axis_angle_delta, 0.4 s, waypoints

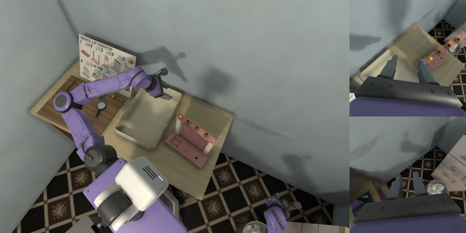R 553 -440 925, 70 -12 -71, -17 -98 -1, 30. L 497 298 1135, 56 -30 -77, -56 -82 -9, 55. Base. Camera 116 -76 1935, 34 28 -89, 70 -71 4

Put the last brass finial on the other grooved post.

left position: -4.5 13.8 -6.3; rotation: 0.09 0.49 0.87 16.0
base: 0.0 0.0 0.0
